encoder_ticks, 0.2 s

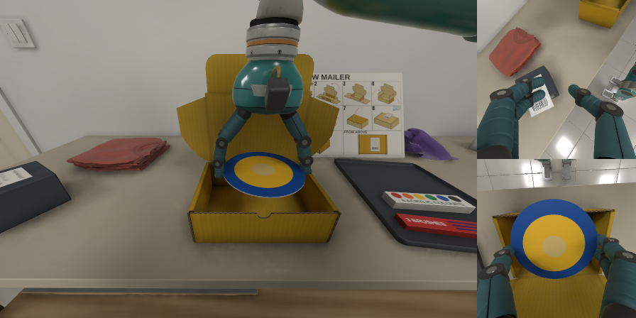R joints 79 35 -59 101 78 -99 -11, 424 -37 927, 0 1 -100, 0 100 1, 123, tips 0 -75 145, 12 66 147, -12 65 147. L joints -19 71 39 117 101 -71 40, 361 435 999, 50 -41 -77, -80 -55 -23, 36, tips 0 27 146, 12 -26 146, -12 -25 146. Torso joints 478. Base. Head 0 28. Camera 199 0 1059, 88 0 -47, 0 -100 0
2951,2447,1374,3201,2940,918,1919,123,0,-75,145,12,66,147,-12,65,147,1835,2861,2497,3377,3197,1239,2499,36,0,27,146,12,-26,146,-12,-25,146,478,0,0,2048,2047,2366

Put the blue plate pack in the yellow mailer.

2951,2444,1371,3175,2934,926,1896,108,0,-60,150,12,54,149,-12,54,150,1835,2861,2496,3377,3197,1239,2499,36,0,27,145,12,-26,146,-12,-26,146,478,0,0,2048,2047,2365
